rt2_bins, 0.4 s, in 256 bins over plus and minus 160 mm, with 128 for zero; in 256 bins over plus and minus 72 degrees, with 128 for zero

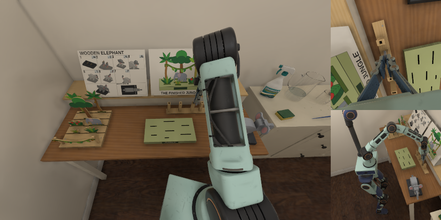R 609 89 138, 0 4 -100, -95 -30 -1, 6. Base. Camera -6 153 746, 61 15 -78, 24 -97 0

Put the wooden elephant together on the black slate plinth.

0 102 103 142 127 128 175 255 128 128 128
